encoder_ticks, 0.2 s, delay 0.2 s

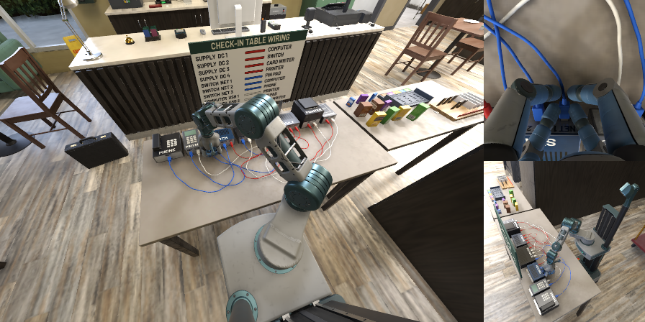R joints 48 -82 44 81 7 48 -17, 593 132 38, 14 0 -99, 68 72 9, 22, tips 0 -19 157, 19 0 156, 0 21 159, -21 0 159. Torso joints 577. Base. Head -17 54. Camera 10 141 719, 56 -17 -81, -30 -95 0
2593,1110,2551,2967,2124,2598,1854,22,0,-19,157,19,0,156,0,21,159,-21,0,159,577,0,0,2048,1852,2662

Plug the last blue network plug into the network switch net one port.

2588,1118,2556,2960,2125,2596,1853,0,0,3,144,-12,0,137,0,-23,132,23,0,132,577,0,0,2048,1853,2662
